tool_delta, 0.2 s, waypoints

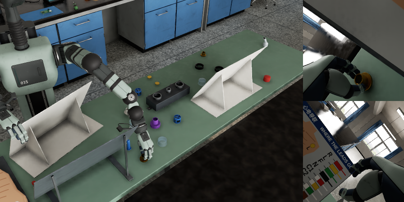R -464 787 771, 26 94 -23, 70 -35 -62, 38, tips 13 14 104, 20 65 105, 5 64 105, -9 34 56. L -33 1070 943, 0 100 -1, -53 1 85, 21, tips 13 -22 104, 20 -55 106, 5 -56 105, -9 -34 56. Base. Camera 1097, 0 62 78, 100 0 0

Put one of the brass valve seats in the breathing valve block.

R500500500500500500501t500500500i500500500m500500500r500500500 L500500502500500499482t500499500i500503500m500504500r500500500
